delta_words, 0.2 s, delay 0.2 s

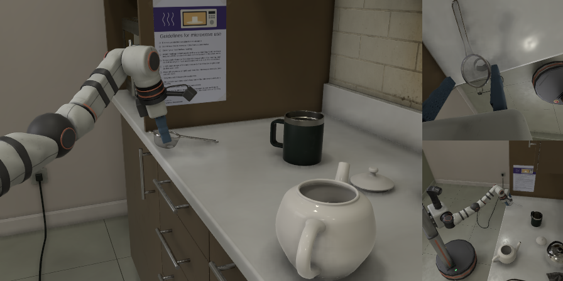R -115 344 1070, 19 94 29, 20 25 -95, 88. Camera 386, 0 31 95, 100 1 0

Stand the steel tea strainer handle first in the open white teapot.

R right 4 down 20 away 9 tipaway 0
